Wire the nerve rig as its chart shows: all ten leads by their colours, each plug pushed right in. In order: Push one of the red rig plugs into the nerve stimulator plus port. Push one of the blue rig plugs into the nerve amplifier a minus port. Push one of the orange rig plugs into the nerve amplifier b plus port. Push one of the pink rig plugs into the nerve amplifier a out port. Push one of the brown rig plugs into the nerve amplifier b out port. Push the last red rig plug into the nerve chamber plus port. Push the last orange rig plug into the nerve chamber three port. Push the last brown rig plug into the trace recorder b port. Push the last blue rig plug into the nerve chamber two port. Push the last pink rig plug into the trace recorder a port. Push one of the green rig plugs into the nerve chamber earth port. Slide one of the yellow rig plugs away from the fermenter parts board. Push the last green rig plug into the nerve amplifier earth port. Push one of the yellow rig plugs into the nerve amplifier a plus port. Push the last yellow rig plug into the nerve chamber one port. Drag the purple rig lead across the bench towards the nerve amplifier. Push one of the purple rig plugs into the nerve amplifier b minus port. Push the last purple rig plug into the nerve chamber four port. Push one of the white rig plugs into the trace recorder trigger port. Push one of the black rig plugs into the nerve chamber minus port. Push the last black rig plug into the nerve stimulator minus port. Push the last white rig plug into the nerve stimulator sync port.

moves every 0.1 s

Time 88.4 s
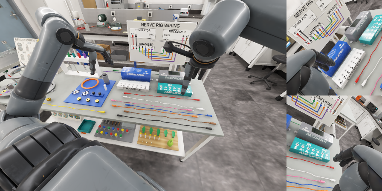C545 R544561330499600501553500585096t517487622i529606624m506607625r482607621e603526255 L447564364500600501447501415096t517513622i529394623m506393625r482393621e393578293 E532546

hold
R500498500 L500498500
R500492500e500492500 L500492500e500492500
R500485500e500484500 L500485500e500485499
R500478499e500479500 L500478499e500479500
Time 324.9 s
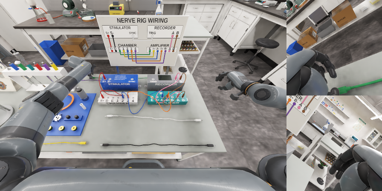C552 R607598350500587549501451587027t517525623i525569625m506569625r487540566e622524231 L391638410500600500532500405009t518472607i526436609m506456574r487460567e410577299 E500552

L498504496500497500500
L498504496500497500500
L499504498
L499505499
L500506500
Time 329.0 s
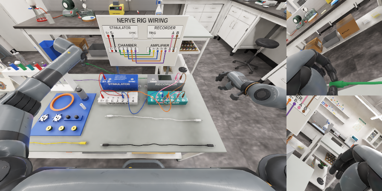C552 R607598350500587549501451587027t517525623i525569625m506569625r487540566e622524231 L393606409498599510528510404000t516466607i525446609m506455564r486458556e396569291 E500552

L502455498508503502500
L502456499508503502500
L502456499509503502500
L502456499509503501500
L501456499508503501500
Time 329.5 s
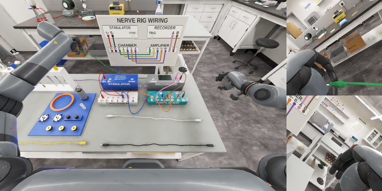C552 R607598350500587549501451587027t517525623i525569625m506569625r487540566e622524231 L394581409495596526522526406000t516466607i525446609m506455564r486458556e390563287 E500552

L501455499509503502500
L502456499509503502500
L502456499509502502500e494486495
L502455499509502501500e495486496
L501456498509502501500
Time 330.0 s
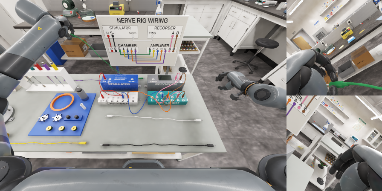C552 R607598350500587549501451587027t517525623i525569625m506569625r487540566e622524231 L394557409493591542516542411000t516466607i525446609m506455564r486458556e387557284 E500552

L502456498509502501500
L502456499509502502500
L502456500510502502500
L502456499510502501500
L501456499510502501500
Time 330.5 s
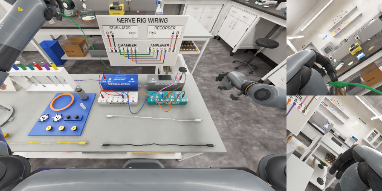C552 R607598350500587549501451587027t517525623i525569625m506569625r487540566e622524231 L395533409493582557512558419000t515466607i525446609m506455564r486458556e386552284 E500552

L501456499510502501500
L501456499509501501500
L502456499510501501500e503488503
L502456499510502501500
L502456499510502501500
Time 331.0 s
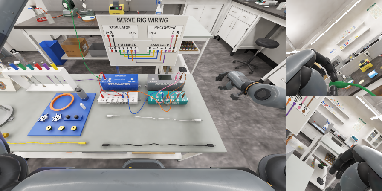C552 R607598350500587549501451587027t517525623i525569625m506569625r487540566e622524231 L396508409493570571508571431000t515466607i525446609m506455564r486458556e388546287 E500552

L502455499510502501500
L502456499510501501500
L501459500509501501500
L501475500506501501500
hold
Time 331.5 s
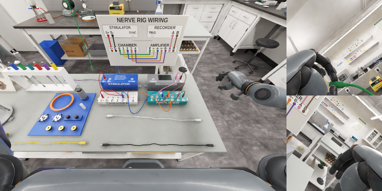C552 R607598350500587549501451587027t517525623i525569625m506569625r487540566e622524231 L397487409494558581505582442000t515466607i525446609m506455564r486458556e392541291 E500552

hold
hold
L500500500
hold
hold
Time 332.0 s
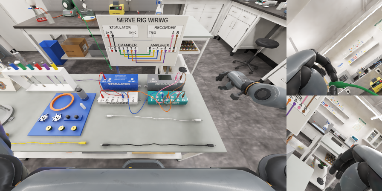C552 R607598350500587549501451587027t517525623i525569625m506569625r487540566e622524231 L397487409494557582505582443000t515466607i525446609m506455564r486458556e392541291 E500552

Lt504490496i499510493
hold
hold
hold
hold
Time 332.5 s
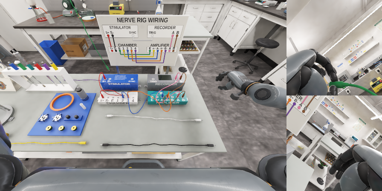C552 R607598350500587549501451587027t517525623i525569625m506569625r487540566e622524231 L397487409494557582505582443000t516466607i525446609m506455564r486458556e392541291 E500552

hold
hold
hold
hold
hold
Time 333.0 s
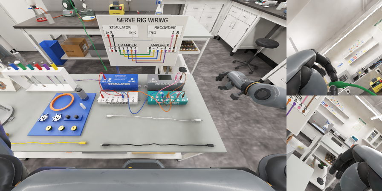C552 R607598350500587549501451587027t517525623i525569625m506569625r487540566e622524231 L397487409494557582505582443000t516466607i525446609m506455564r486458556e392541291 E500552

hold
hold
hold
R500499500
R500495500e500494501 L500495500e499494499
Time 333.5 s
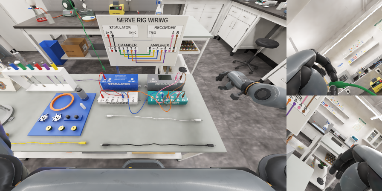C552 R607598350500587549501451587027t517525623i525569625m506569625r487540566e622524231 L397487409494557582505582443000t516466607i525446609m506455564r486458556e392541291 E500552

R500488500e500487501 L500488499e499486499
R500481500e500482500 L500480499e500480500
R500475499e499480497 L499475499e502477502
R500477499e499480498 L500476499e502478501
R500482500e500482500 L500481499e500482500
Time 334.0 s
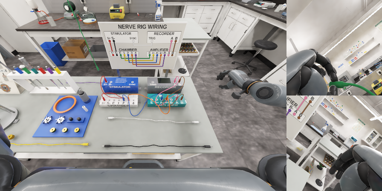C552 R607596350500587549501451587027t517525623i525569625m506569625r487540566e622523230 L397485409494557582505582443000t516466607i525446609m506455564r486458556e392539291 E500552

R500484500e501483501 L500483500e500483500
R500480500e500480500 L500480501e500480501
R500479500e500479500 L500479500e500479500
R500480499e500480500 L500480499e500480500
R499482500e501481501 L500482499e499482499
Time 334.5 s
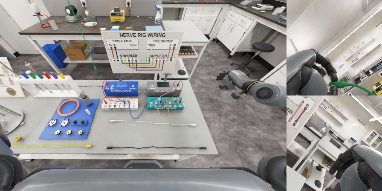C552 R607596350500587549501451587027t517525623i525569625m506569625r487540566e622523230 L397486409494557582505582443000t516466607i525446609m506455564r486458556e392539291 E500552

R500487500e501483504 L500488500e498485498
hold
R500500500
hold
L500498500
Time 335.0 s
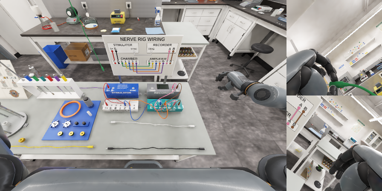C552 R607598350500587549501451587027t517525623i525569625m506569625r487540566e622524231 L397488409494557582505582443000t516466607i525446609m506455564r486458556e392541290 E500552

hold
hold
hold
B495500500
B482500500
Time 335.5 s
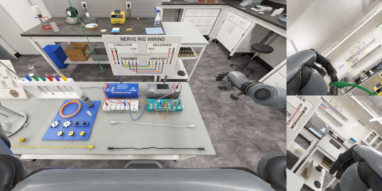C552 R607598350500587549501451587027t517525623i525569625m506569625r487540566e622524230 L397487409494557582505582443000t516466607i525446609m506455564r486458556e392541290 E500552

B467500500
B458500500
B460500500
B472500500
hold
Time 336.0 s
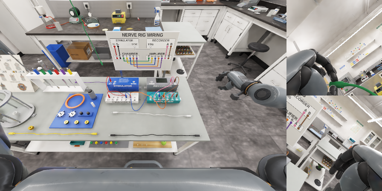C551 R607597351500587550501450587027t517525623i525569625m506569625r487540566e622524235 L397485409494556582505583444000t516466607i525446609m506455564r486458556e392541294 E500552

hold
hold
hold
hold
hold
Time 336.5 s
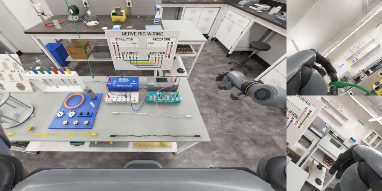C552 R607598350500587549501451587027t517525623i525569625m506569625r487540566e622524230 L397488409494558581505582442000t516466607i525446609m506455564r486458556e392541289 E500552

hold
hold
hold
hold
hold
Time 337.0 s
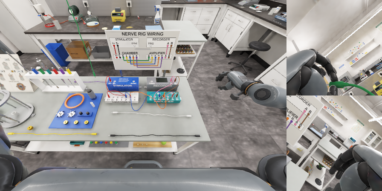C552 R607598350500587549501451587027t517525623i525569625m506569625r487540566e622524230 L397488409494558582505582443000t516466607i525446609m506455564r486458556e392541290 E500552

hold
hold
hold
hold
hold
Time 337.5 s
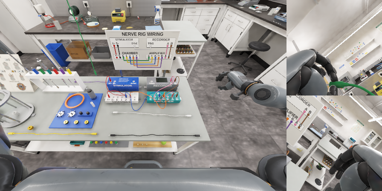C552 R607598350500587549501451587027t517525623i525569625m506569625r487540566e622524231 L397487409494557582505582443000t516466607i525446609m506455564r486458556e392541290 E500552

hold
hold
hold
hold
hold
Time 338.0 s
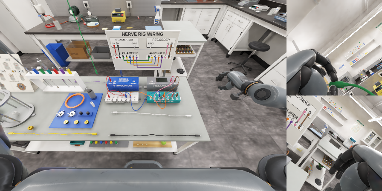C552 R607598350500587549501451587027t517525623i525569625m506569625r487540566e622524231 L397487409494557582505582443000t516466607i525446609m506455564r486458556e392541290 E500552

hold
hold
hold
hold
hold
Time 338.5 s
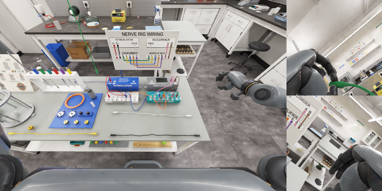C552 R607598350500587549501451587027t517525623i525569625m506569625r487540566e622524231 L397487409494557582505582443000t516466607i525446609m506455564r486458556e392541290 E500552

hold
hold
hold
hold
hold
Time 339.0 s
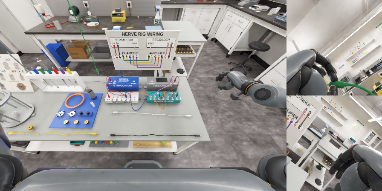C552 R607598350500587549501451587027t517525623i525569625m506569625r487540566e622524231 L397487409494557582505582443000t516466607i525446609m506455564r486458556e392541290 E500552

hold
hold
hold
hold
hold
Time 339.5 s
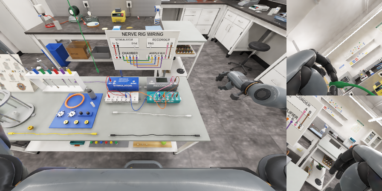C552 R607598350500587549501451587027t517525623i525569625m506569625r487540566e622524231 L397487409494557582505582443000t516466607i525446609m506455564r486458556e392541290 E500552

hold
hold
hold
hold
hold
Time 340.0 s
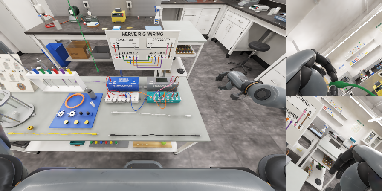C552 R607598350500587549501451587027t517525623i525569625m506569625r487540566e622524231 L397487409494557582505582443000t516466607i525446609m506455564r486458556e392541290 E500552

hold
hold
hold
hold
hold
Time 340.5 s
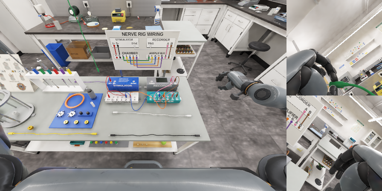C552 R607598350500587549501451587027t517525623i525569625m506569625r487540566e622524231 L397487409494557582505582443000t516466607i525446609m506455564r486458556e392541290 E500552

hold
hold
hold
hold
hold
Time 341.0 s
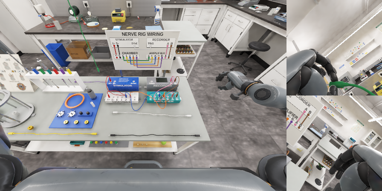C552 R607598350500587549501451587027t517525623i525569625m506569625r487540566e622524231 L397487409494557582505582443000t516466607i525446609m506455564r486458556e392541290 E500552

hold
hold
hold
hold
hold
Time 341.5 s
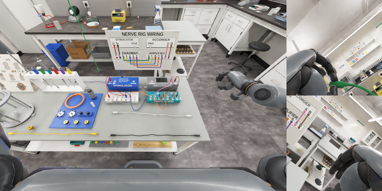C552 R607598350500587549501451587027t517525623i525569625m506569625r487540566e622524231 L397487409494557582505582443000t516466607i525446609m506455564r486458556e392541290 E500552

hold
hold
hold
hold
hold
L507500490499502500500
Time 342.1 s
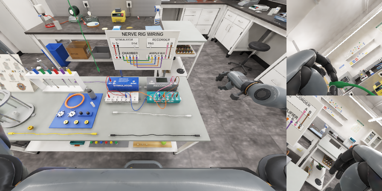C552 R607598350500587549501451587027t517525623i525569625m506569625r487540566e622524231 L397487409494557582505582443000t516466607i525446609m506455564r486458556e392541290 E500552

L514500479499505500500
L521499467499508500500
L526499458498511500500
L529499454497512500500
L531499454497513500500
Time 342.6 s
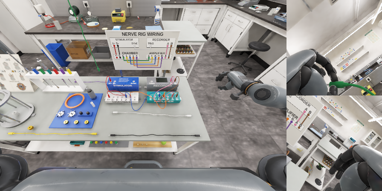C552 R607598350500587549501451587027t517525623i525569625m506569625r487540566e622524231 L408487394504559581497581441000t516466607i525446609m506455564r486458556e383542279 E500552

L532499456497513500500
L532500457496512500500e487493470
L534500458496512500500e490493474
L536501459497512501500e493496480
L540502462497511501500
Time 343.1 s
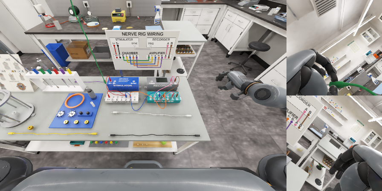C552 R607598350500587549501451587027t517525623i525569625m506569625r487540566e622524231 L428487368522563575481578440000t516466607i525446609m506455564r486458556e377540265 E500552

L543504467496510501500
L545505472496509501500
L548506475496509501500
L550508478496509502500
L550508480497508502500t505490496i499511492
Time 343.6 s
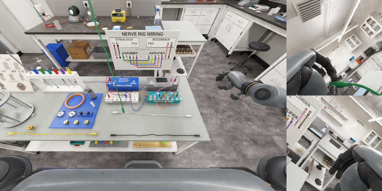C552 R607598350500587549501451587027t517525623i525569625m506569625r487540566e622524231 L453491353532568566469573439000t516466607i525446609m506455564r486458556e377538266 E500552

L551507481497507501500
L551508481497507501500
L551508481497508502500
L551509482497508502500
L551509482497507502500
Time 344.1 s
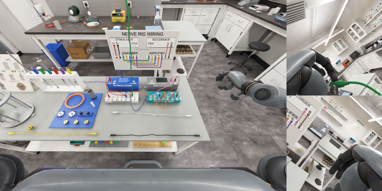C552 R607598350500587549501451587027t517525623i525569625m506569625r487540566e622524231 L481496342538573557459568440000t517467608i525446609m506455564r486458556e385535280 E500552

L550511483497507501500
L550514484497506501500e524492527
L550516486497505502500e527493528
L550519488498504502500e529494527
L549522490498504502500
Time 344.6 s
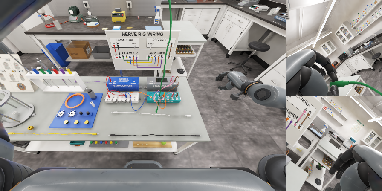C552 R607598350500587549501451587027t517525623i525569625m506569625r487540566e622524231 L508504334540577549450564441000t517467608i525446609m506455564r486458556e399531296 E500552

L548525492497503502500
L546528494497502502500
L544532494498501502500
L541535495498500502500
L534541496496499502500
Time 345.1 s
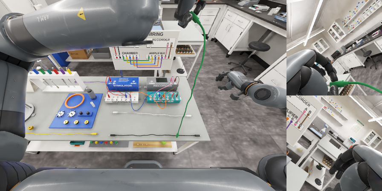C552 R607598350500587549501451587027t517525623i525569625m506569625r487540566e622524231 L533520331538581544446558439000t517467608i525446609m506455564r486458556e418532307 E500552

L525546496496498503500e522510510
L512550497495497504500e512512506
L501550497495495504500e505515504
L497543498496495503500t502490496i499510493
L497531499497497502500
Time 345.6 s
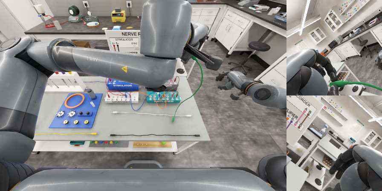C552 R607598350500587549501451587027t517525623i525569625m506569625r487540566e622524231 L539546330530587539447549431000t517467608i525446609m506455564r486458556e425539311 E500552

L498516500498499502500
hold
hold
hold
hold
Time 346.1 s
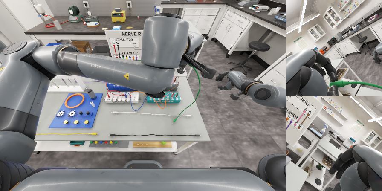C552 R607598350500587549501451587027t517525623i525569625m506569625r487540566e622524231 L539550330528588538447547429000t517467608i525446609m506455564r486458556e424540311 E500552

hold
hold
hold
L500500499
hold
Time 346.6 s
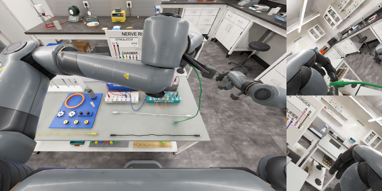C552 R607598350500587549501451587027t517525623i525569625m506569625r487540566e622524231 L539550330528588538447547429000t517467608i525446609m506455564r486458556e425540311 E500552

hold
hold
hold
hold
hold
